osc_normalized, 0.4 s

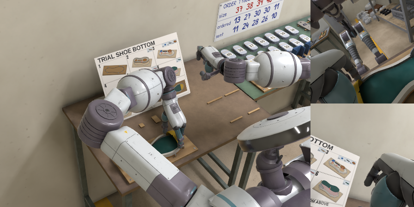R 785 -238 214, 53 -3 -85, 81 -29 51, 31, tips 24 23 135, 24 94 137, 8 54 93. L 619 12 56, -2 0 -100, 100 3 -2, 53, tips 23 -9 153, 21 -108 154, 8 -56 78. Base. Camera -260 717 1249, 61 -42 -67, -55 -84 3

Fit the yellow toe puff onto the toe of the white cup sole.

[0.000, 0.000, 0.000, 0.000, 0.000, 0.000, 0.47, 0.000, 0.000, 0.000, 0.000, 0.000, 0.000, 0.000, 0.000, 0.000, 0.000, 0.000, 0.000, 0.000, 0.000, 0.000, 0.12, -0.004, 0.057, 0.000, -0.007, -0.055, -0.001, 0.000, 0.000, 0.000, 0.000, 0.000, 0.000]
